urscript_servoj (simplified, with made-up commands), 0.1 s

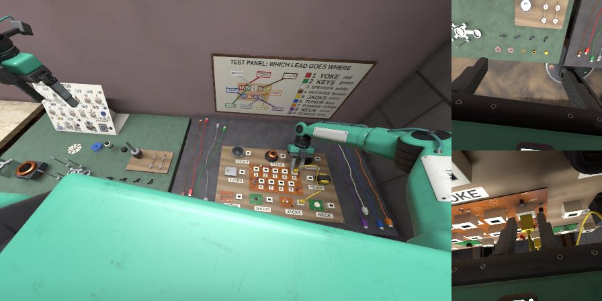R joints 74 30 -117 67 111 -85 -153, 525 -274 52, -61 -6 -79, 9 -100 0, 30. L joints -47 82 72 111 94 -116 15, 377 582 467, 0 0 -100, 0 -100 0, 110. Torso joints 806. Base. Camera 123 16 762, 52 11 -85, 20 -98 0
right: servoj([1.3001, 0.5262, -2.0447, 1.1666, 1.9298, -1.4911, -2.6709])
right: rq_move(186)
left: servoj([-0.8123, 1.4288, 1.2607, 1.9445, 1.6439, -2.0174, 0.2646])
left: rq_move(0)
set_torso([0.806])
set_base([0.000, 0.000, 0.0000])

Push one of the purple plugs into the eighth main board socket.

right: servoj([1.3104, 0.5268, -2.0388, 1.1666, 1.9323, -1.5049, -2.6706])
set_base([0.000, 0.000, -0.0002])
